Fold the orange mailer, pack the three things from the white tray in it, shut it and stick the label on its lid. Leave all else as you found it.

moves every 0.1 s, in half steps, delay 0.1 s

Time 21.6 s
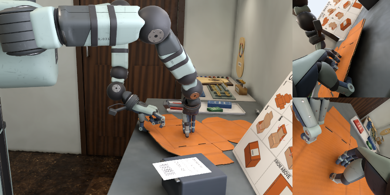C514 R536595492502600492513508599028t513515604i520551603m503561603r490565602e502499428 L510587493538592495413537533032t515492591i513431592m505463563r492466556e475485521

R488544481i499513503m500507504 L542456540490484496500t497498500
Ri499515503 L546466550491478503500t497498499
Ri499517504m501507505 L548478559496474507500t496497499
Ri499519503m502507505 L550492563500468508500t495497499
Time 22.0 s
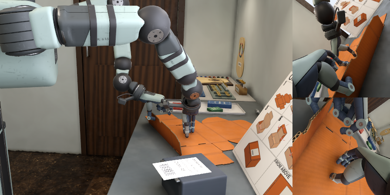C514 R536595492502600492513507599030t513515604i519553603m502563603r490565602e502499428 L517581501539592495410539520032t516492591i513431592m505463563r492466556e473481528

R489544483i500521503 L551506562500466508500t495497499
R489544483i499522502m502508504 L550522557500468506500t495498499
Ri499522502m502507505 L546536550503472503500
Ri498523502 L538542536501480501500
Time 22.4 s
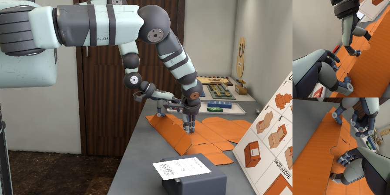C514 R536594491502600492513507599033t513515604i518556604m503564604r490565602e502499428 L526583513534594503406534497030t513490591i513431592m505463563r492466556e471482537

R489544488i498524501 L526544525501488501500
R489546491 L521542519
Ri500518499m502502502 L521540519501498499500
Ri500511499m503500502
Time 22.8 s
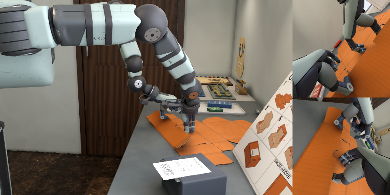C514 R536594490504600493514506599043t513515604i516572606m502569607r490565602e502499428 L528585515533594506406533490030t513489590i513431592m505463563r492466556e472488538

Ri500507499m503499502
R492550497i501505499m503498501 Lt497500500
Ri501503499m503498501 Lt497501500
Ri501503500m503498501
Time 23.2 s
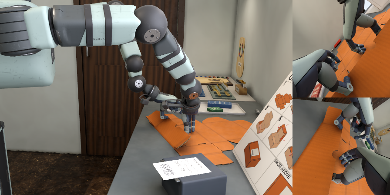C514 R536594491504600493514506599042t513515604i516571605m503567606r490565602e502500428 L528585515532595506406532489030t513489590i513431592m505463563r492466556e472488538

R490548493i502501501m503498502
Ri502500501m503498502 L518540519
Ri502499501
Ri502498501m501498501
R510508504499500501500i502497501 L510508504499500501500
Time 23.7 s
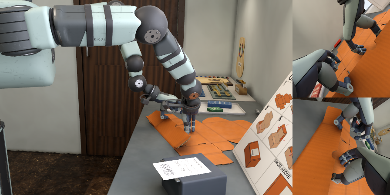C514 R536594491503600494514506599040t513515604i517570605m505564606r490565602e502500428 L529585515532595506406532489031t513490590i513431592m505463563r492466556e472488538

Ri502496501
Ri502496500 L508512503t497500500
Ri500497500m500501500
Ri500497500 Lt500501501
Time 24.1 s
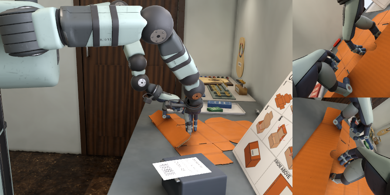C514 R538594492503600495514504599037t513515604i519567606m505562607r490565602e502499427 L530585515530595505405530488030t510490590i513431592m505463563r492466556e472486539

Ri500496500m500501499 Lt500501501
Ri500495500m500502499 Lt501501501
R494514497m498501499
R494524497i500494499 Lt501502501
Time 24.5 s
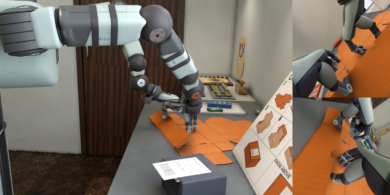C514 R538594492503600495514505599038t513515604i518566606m505564606r490565602e502498427 L530585515531595505406531489030t511489591i513431592m505463563r492466556e472486539

R494530494
R494530491i500496500
hold
Lt501503500
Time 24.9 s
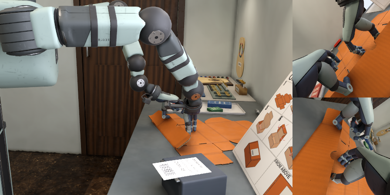C514 R538594493504600496514503599036t513515604i518563605m503563605r490565602e502500427 L530585515531595505406532489030t511489591i513431592m505463563r492466556e472487539

hold
Ri500499501 L500512500
L499516499501502499500t502503500
L497520497503504497500
L497524497503506497500t503504501
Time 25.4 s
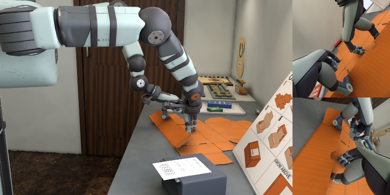C514 R538594493504600496514503599036t513515604i517562605m503564605r490565602e502500427 L530585515532595506406533490030t511489591i513431592m505463563r492466556e472487538

Ri501500501 L497528497503506497500
L499532499
L499536499501504499500t504506501
R504504501500500500500 L504504501500500500500t504507501
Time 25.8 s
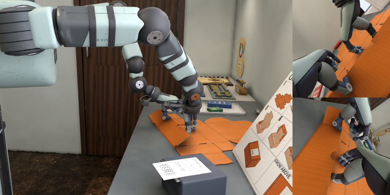C514 R538594493504600496514503599036t513515604i517564605m503564605r490565602e502500427 L530586515534594506407535493028t511487591i513431592m505463563r492466556e472488537

L503502503t505508501
L501508499499500499500t504507500
hold
Ri499502500 L494510497
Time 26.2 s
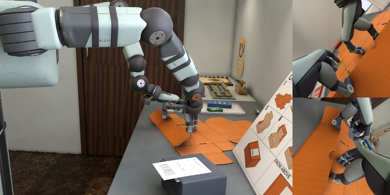C514 R539594494504600497514502599035t513515604i519561606m503564605r490565602e502500427 L531585516534594506406534492032t513492591i513431592m505463563r492466556e472486538

Ri499503500 Lt503503499
L494512497
R497508497i499503500
R499514499i499503500 L493510496t502503499
R500520497i499504500 L480492491499508504500t502503499
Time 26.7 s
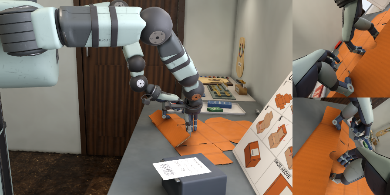C514 R539594494504600498514502599035t513515604i518561605m503564605r490565602e502500427 L530585516534594506406534493031t514491591i513431592m505463563r492466556e472486538

R499526496 L463470485498516510500t502503499
R499526493i500507501 L454456489501516513500
Ri500508501 L446458493504512513500t500499499
R499526493 L443466496505508514500t499499499
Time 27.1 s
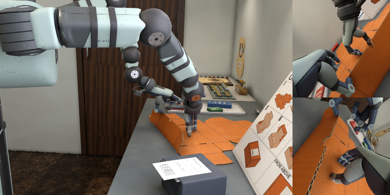C514 R539595494505600498514501599034t513515604i518560604m503563605r490565602e502501427 L520577513526596504403526503034t515493591i513431592m505463563r492466556e467474539

Ri500509501 L441470499508506517500t498498499
Ri500510502m500502501 L438476502508504517500
Ri500511502 L435482502507502516500
Rt499501501 L435490505507502516500t499499500
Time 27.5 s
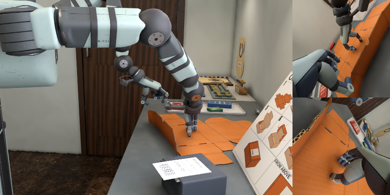C514 R539595494505600498514501599034t513515604i518560604m503563605r490565602e502501428 L508572513516598508401515507031t514491591i513431592m505463563r492466556e463466538

Ri499512502 L433494509505502517500
Ri499513502 L435498510505500517500
L436500512505498514500
Ri499514501 L457502508504500510500
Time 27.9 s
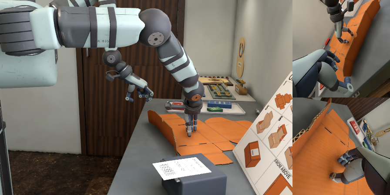C514 R539594494504600498514501599034t513515605i518560605m503564605r490565602e502501427 L492570515504599512400503508031t513490591i513431592m505463563r492466556e460460536

L486502503
Ri500515501
Rt499499500i500516501m500501500
hold
Rt499499499i500517501
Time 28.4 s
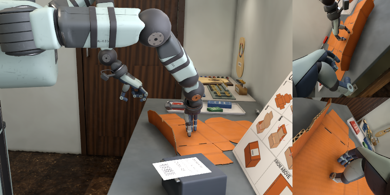C514 R539594494504600498514501599034t513516605i518561605m503564605r490565602e502501427 L488570515501599514400500508031t513490591i513431592m505463563r492466556e459458535

hold
Ri499518500 L500502503
Ri499519500
hold
Rt501500500i499520500
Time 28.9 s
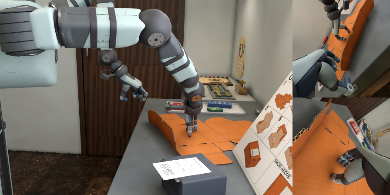C514 R539595494504600499514500599036t512515604i518562605m503565605r490565602e502501427 L488571516501599514400500508031t513490591i513431592m505463563r492466556e459458535

Rm500499500
Rt501500501 Li500499501
Ri499519501 Lt501503504i500496506m500500506r500501502
Lt503509511i501489512m499492525r500502516
Lt501515512i503484511m498469539r498484539
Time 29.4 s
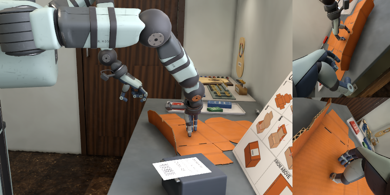C514 R539594494504600499514500599036t513515605i517565605m503564605r490565602e502501427 L488571516501599514400500508033t513492593i513428595m505464566r492467557e459458535

Lt498517508i504486506m498450535r497455544
Ri500516499 Lt499511503i504494502m499461519r497444530
Lt499505500i502498500m500476503r500457509
Lt500502499i501499500m500488499r501482499
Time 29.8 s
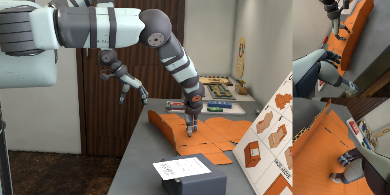C514 R539594494504600500514500599037t513515605i518565606m503564605r490565602e502501427 L488571516501599514400500508081t513509604i517412604m503418606r489417604e459458535

Rt499500500 Lr501493498
Ri500513500 Lm500495500
Rt499500499 Lt500501500
Ri500512500 Lt500497501i500503501m500503500r500502500
Ri500511500 L500510508500498500500t500497501i500502501m500503500r500502500
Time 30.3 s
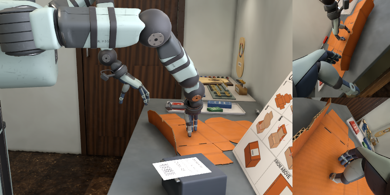C514 R539594494504600499514500599038t513515604i518567605m503564605r490565602e502501427 L488571516501599514400500508081t513511603i517411604m503410605r490411602e459458535

L500522514499496499500t500495501i500504501m500501500
L501528518499496499500m500503501r500503500
Rt500503500i500503501m500499500 L501528518499496499500t500497500i500501500m500502500r500502500
Rt501510499i500496500m500497499 L501530518500496497500t500497500i500503500m500505500r500505500
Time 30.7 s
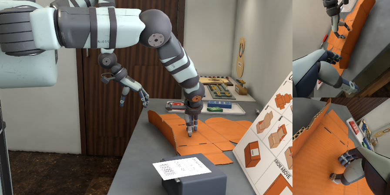C514 R539595494505600500514500599038t512514604i518566605m503564605r490565602e502501427 L488574518502599513400501506080t513506604i517415605m503413605r490413602e461462537

Rt501516497i500492499m500495499 L503530517500496497500t500493501i500504501m500501500r500506500
Ri500492499 L503526517t500497500i500501500m500501500r500501500
Rt501506499i500494500m500499500 L503524514500496500500t500496500i500503500m500503500r500502500e508528523
Rt499488503i500502502m500504501 L504522513t500497500i500503500m500505500r500504500e507526519
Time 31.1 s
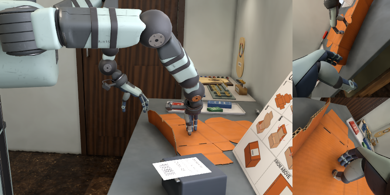C514 R539595495505600500514500599021t513527602i518562604m503560604r490565602e502501427 L488581522503599513400502503071t513501605i517418606m503416605r490419602e464468540

Rt499486503i500504502 L508520511500498497500i500504500m500505500
L531522515500498494500t500497500i500499500m500501500
Rt500490501i500504501 L558524519500496494500t500490500i500503500m500502500r500503500
Rt500492501i500504501 L572520508500494494500t500481499i500508500m500504500
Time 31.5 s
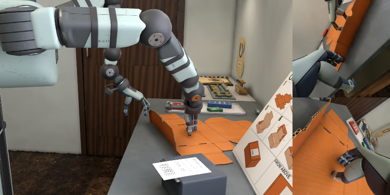C514 R539595495505600499514500599031t512519604i518563605m503564605r490565602e502501427 L493586526505599513400505500064t513498604i517421606m503421605r490422602e465475545

Rt500492501 L577508487500490494500t501476498i500513500m500507500r500503500
Rt500492501 L566498464500486497500t501477496i500515499m500509499r500503500
Rt500492501i500505502 L548492448500484503500t499509501i500498500m500501500r500501500
Rt501493500 L535490438498488507500i501495499m501500500r500504500
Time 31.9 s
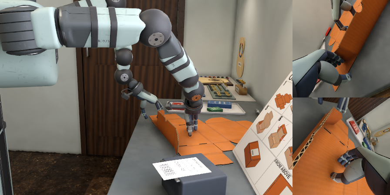C514 R540595495505600499514501599033t512516604i517561605m503564605r490565602e502501427 L506588524507599514401508493031t514476603i516435606m503429605r490425602e469478539

Rt502494500i501508502 L524490441500494508500t499512502i501498500m500505501r500509500
Ri501509502 L514490454500500506500t500505500i502501500m500504500r500506500
Rt501501500i502510501 L508492470500504506500t500499500i501501500m500501500r499500500
Rt500504500i502510501 L503496480500504506500t500498500m500501500r500501500
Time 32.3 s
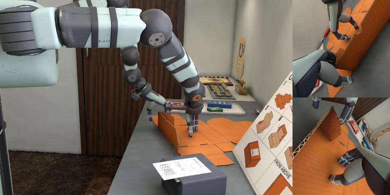C514 R540594494505600499514500599040t513510605i517561605m503564605r490565602e502501427 L512586513502599513401503487042t512487605i517433605m503433605r490432602e471478529

Rt500505500i502510501 L503498483500504503500i500501500m500501500r500504500
Rt499505500 L503498486500504503500t501490498i500506499m500504499r500508500
Rt499505500i502510501 L502498490500504503500t501484497i500510499m500505499r500506500
Rt499505500 L500500494t502479495i500512498m500506499
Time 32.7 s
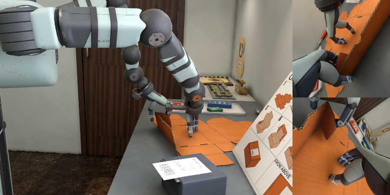C514 R540595494505600499515500599039t513511605i517562605m503564605r490565602e502501427 L513585509499599514400500490038t513485605i517434605m503434605r490435602e472477527

Rt499506500i502510501 L499502496500502500500t501482495i500511498m500505499
L499502496t501491497i500506499
Rt499506499i503510501 L501500496t500501501i500502500m500501500
L501500496t500502502i500504500m500504501r500504500
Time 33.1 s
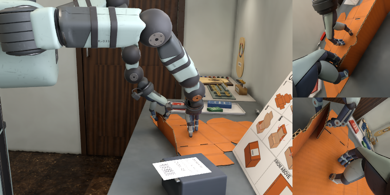C514 R540594494505600499515500599037t513514605i517563605m503564605r490565602e502501427 L513585507499599514400500492012t513467601i517445604m503440604r490439602e472477526

L500500497t500501501m500504500r500507500
Rt500502500 L497502497500502500500t500497499m500505500r500508500
Rt501498500i502511501 L497502497t501494498i500504499m500504499r500507500
Ri502512501 L499500496t501493498m500503500
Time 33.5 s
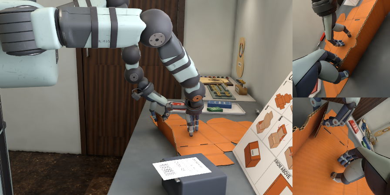C514 R540595494505600499515500599032t512518604i518562605m503564605r490565602e502501427 L513585506499599514400500492011t513470602i517447604m503444604r490444602e472477525

Rt501496500 L499500496i500504500m500503500
L500500497t501496499
Rt500497501 Lt501493498i500506499r500501500
Ri502513502 Lt501491496i500507497m500502499
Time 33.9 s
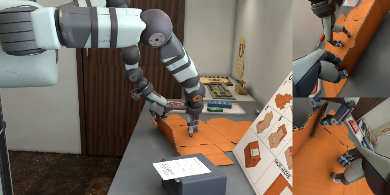C514 R540595494505600499515500599035t513515604i518562605m503564605r490565602e502501427 L512585505499599514400500492007t513467602i517448605m503448604r490449602e472477525

Rt500498501 Lt502488495i500508497m500502499
Ri502514501 Lt502486493i500510496m500503498
Rt500499500 Lt502484493i500512496m500503499
Rt500501500
Ri502515501 Lt502483493i500514495m500504500r500502500
